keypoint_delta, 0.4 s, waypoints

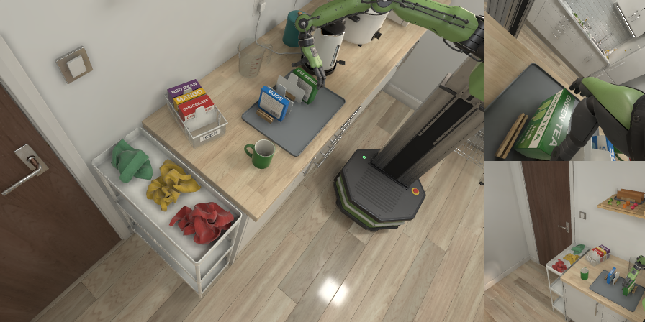R 372 936 1000, -16 98 -14, 70 1 -72, 96, tips 15 -32 110, 21 126 111, 4 126 112, -13 127 108. Base. Camera 1049, 9 85 51, 100 -10 0

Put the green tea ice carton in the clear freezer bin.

R499513500500500499500499499t500500501m500500500r500500500 B500500500
